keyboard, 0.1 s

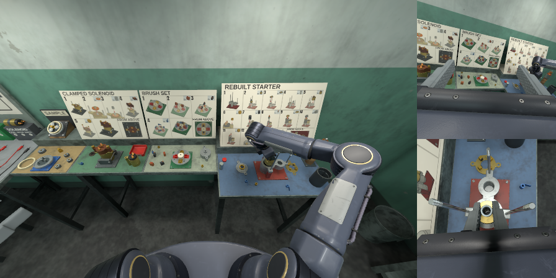R 324 613 489, 58 81 8, 14 1 -99, 19. L -385 295 108, 30 7 95, 94 -20 -28, 110. Base. Head 0 45. Camera 750, 0 71 71, 100 0 0

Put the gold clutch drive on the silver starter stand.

R> f4 x19
